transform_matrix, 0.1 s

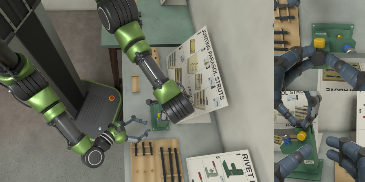R 476 -191 177, 86 49 -17, 50 -87 0, 20, tips 0 -19 145, 12 18 146, -12 18 146. L 536 -109 196, 2 -4 -100, -27 96 -4, 15, tips 0 17 145, 12 -14 146, -12 -15 146. Base. Camera 468 -384 927, -9 41 -91, 96 29 4
right matrix: 0.143 0.497 0.856 0.476 0.084 -0.868 0.490 -0.191 0.986 0.002 -0.166 0.177; gripper: 0.020; thumb: 0.000 -0.019 0.145; index: 0.012 0.018 0.146; middle: -0.012 0.018 0.146
left matrix: -0.962 -0.272 0.019 0.536 -0.272 0.962 -0.036 -0.109 -0.008 -0.039 -0.999 0.196; gripper: 0.015; thumb: 0.000 0.017 0.145; index: 0.012 -0.014 0.146; middle: -0.012 -0.015 0.146
base: 0.000 0.000 0.000

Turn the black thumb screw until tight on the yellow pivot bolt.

right gripper: 0.021; thumb: 0.000 -0.020 0.145; index: 0.012 0.019 0.146
left matrix: -0.938 0.346 0.029 0.536 0.346 0.938 -0.026 -0.109 -0.036 -0.014 -0.999 0.197; gripper: 0.001; thumb: 0.000 -0.002 0.137; index: 0.012 0.000 0.140; middle: -0.012 -0.002 0.141
